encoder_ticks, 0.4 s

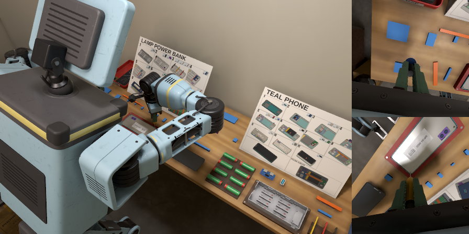R joints 106 19 -99 104 83 -81 -60, 423 -33 98, 0 1 -100, 56 83 1, 13. L joints 77 61 -65 113 74 -91 48, 433 318 87, 0 0 -100, -1 -100 0, 10. Torso joints 453. Base. Camera -218 -632 1075, 54 40 -75, 59 -81 -1
3252,2270,927,3231,2992,1130,1360,13,2926,2740,1307,3336,2886,1008,2597,10,453,0,0,2048

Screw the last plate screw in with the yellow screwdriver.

3221,2274,955,3232,2967,1102,1966,0,2927,2740,1307,3335,2886,1008,2596,1,453,0,0,2048
